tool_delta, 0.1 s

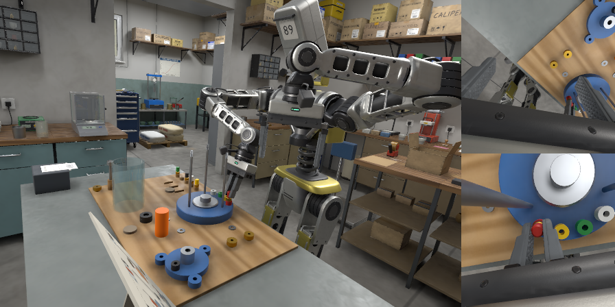R 30 371 843, -28 93 -22, -62 0 78, 14. L 144 150 570, 0 100 0, -95 0 30, 110. Base. Camera 1301, 2 26 96, 100 -9 0

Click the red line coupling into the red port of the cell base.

R501500496500498500486 L500500499 B500500500
